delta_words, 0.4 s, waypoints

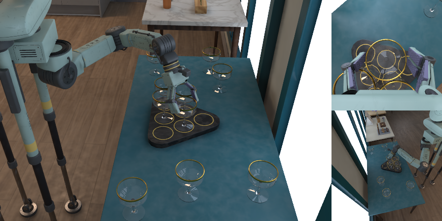R 82 800 1105, 35 86 -37, -73 0 -68, 101. Base. Camera 933, 0 60 80, 100 -1 0

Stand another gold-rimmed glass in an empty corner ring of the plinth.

R right 6 up 44 near 60 ccw 1 open 14 B500500500
